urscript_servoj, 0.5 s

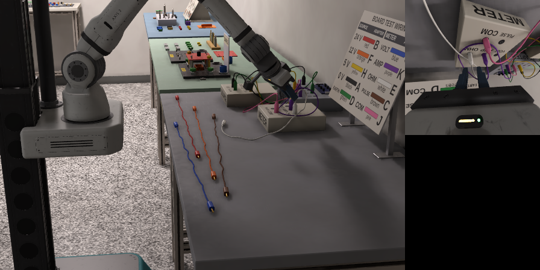R joints 14 33 104 74 28 -97, 708 -62 115, 60 31 -74, -36 93 9, 20. Torso joints 462. Base. Camera 218 -1826 590, 11 94 -32, 99 -12 -1
servoj([0.2481, 0.5793, 1.8160, 1.2902, 0.4806, -1.6909])
rq_move(208)
set_torso([0.462])
set_base([0.000, 0.000, 0.0000])

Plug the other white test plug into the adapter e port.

servoj([0.2794, 0.5037, 1.7860, 1.0787, 0.6268, -1.1200])
set_base([0.000, 0.000, 0.0002])
